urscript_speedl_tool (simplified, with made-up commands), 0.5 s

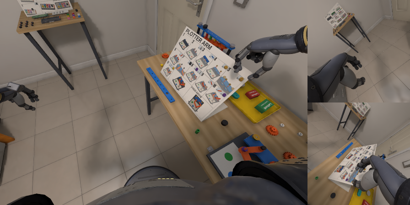R 300 284 312, 1 100 0, -54 0 84, 30, tips 16 24 124, 24 69 126, 7 70 125, -10 40 66, -22 39 59. L -527 455 301, 0 100 0, 34 0 -94, 32, tips 15 -23 124, 24 -70 126, 6 -71 126, -10 -41 66, -21 -39 59. Base. Camera 1392, 0 83 56, 100 0 0

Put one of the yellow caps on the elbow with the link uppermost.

right: speedl(in_tool([-0.001, -0.001, 0.001, 0.00, 0.00, 0.00]), a=5)
right: rq_move(175)
right: set_thumb([0.000, 0.000, 0.000])
right: set_index([0.000, 0.000, 0.000])
right: set_middle([0.000, 0.000, 0.000])
right: set_ring([0.000, 0.000, 0.000])
right: set_little([0.000, 0.000, 0.000])
left: speedl(in_tool([0.002, 0.000, 0.001, 0.00, 0.00, 0.00]), a=5)
left: rq_move(169)
left: set_thumb([0.000, 0.000, 0.000])
left: set_index([0.000, 0.000, 0.000])
left: set_middle([0.000, 0.000, 0.000])
left: set_ring([0.000, 0.000, 0.000])
left: set_little([0.000, 0.000, 0.000])
set_base([0.000, 0.000, -0.605])
